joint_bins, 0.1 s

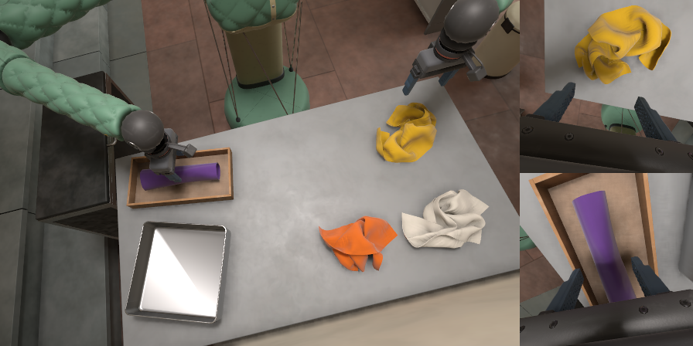R joints 101 66 -104 119 91 -84 -25, 662 -349 96, 0 0 -100, 98 -20 0, 72. L joints 110 69 -106 122 -84 88 -127, 633 361 159, 0 1 -100, 1 -100 -1, 89. Torso joints 569. Base. Camera 1028 -109 830, -36 -2 -93, 21 97 -10

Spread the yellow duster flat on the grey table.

129 123 131 127 131 126 137 168 128 128 128 128 128 128 128 207 128 128 128 128
